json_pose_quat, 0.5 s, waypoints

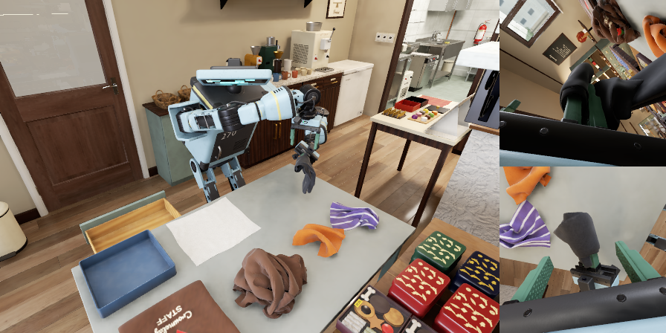R 550 16 1135, 0 1 -100, -89 -45 0, 88. L 540 31 1031, 45 -89 -5, 72 39 -57, 5. Base. Camera 1191 -839 1649, -65 56 -51, 65 76 0
{"right": {"position": [0.550, 0.016, 1.135], "rotation": [0.003, -0.851, 0.526, 0.004], "gripper": 0.088}, "left": {"position": [0.540, 0.031, 1.031], "rotation": [0.451, 0.180, 0.702, -0.521], "gripper": 0.005}, "base": [0.000, 0.000, 0.000]}

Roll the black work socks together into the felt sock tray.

{"right": {"rotation": [0.001, -0.852, 0.523, 0.004]}, "left": {"position": [0.540, 0.031, 1.030], "rotation": [0.621, 0.446, 0.572, -0.298], "gripper": 0.000}}
